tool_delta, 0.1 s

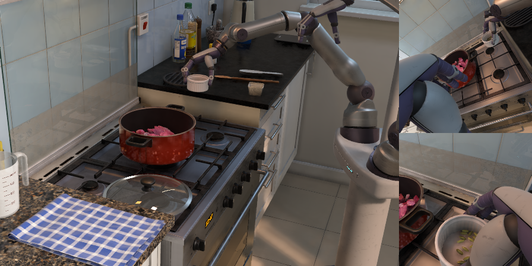R 23 684 2040, -9 86 -50, -98 1 20, 81, tips 17 3 137, 27 100 138, 6 101 138, -16 96 134. L 432 438 1818, 0 100 0, 99 0 -15, 106, tips 17 12 136, 28 -115 137, 5 -116 138, -18 -116 134. Camera 896, 2 41 91, 100 -4 0

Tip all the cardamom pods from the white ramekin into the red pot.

R545510524499499500486t502528498i499486501m500491499r500497500 L500500500500500500500
